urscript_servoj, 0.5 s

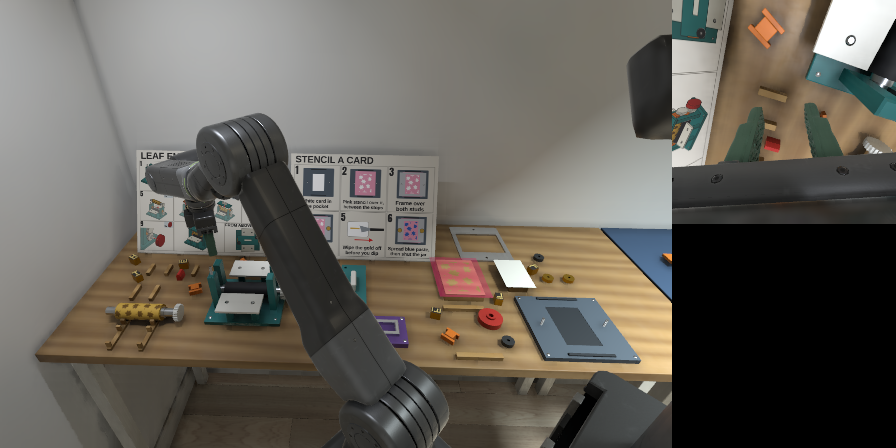R joints -5 51 56 0 74 115, 697 -9 102, -1 0 -100, -94 33 1, 37. Torso joints 438. Base. Camera -102 252 693, 63 -54 -56, -65 -76 0
servoj([-0.0898, 0.8885, 0.9729, -0.0024, 1.2872, 1.9992])
rq_move(168)
set_torso([0.438])
set_base([0.000, 0.000, 0.0000])

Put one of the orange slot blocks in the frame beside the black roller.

servoj([-0.2057, 0.8895, 1.0820, 0.0031, 1.1702, 2.1054])
